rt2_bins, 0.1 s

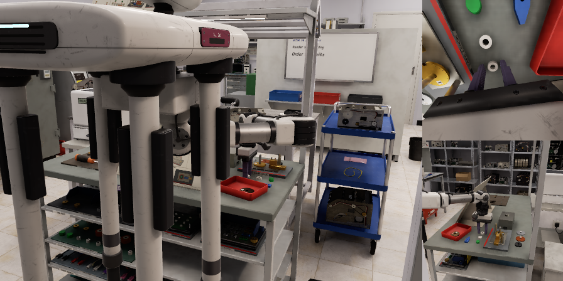R 700 -63 14, 0 -1 -100, -100 2 0, 33. Base. Camera -631 -476 514, 89 38 -25, 40 -92 1

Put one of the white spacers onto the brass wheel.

0 128 128 128 128 128 128 255 128 128 128
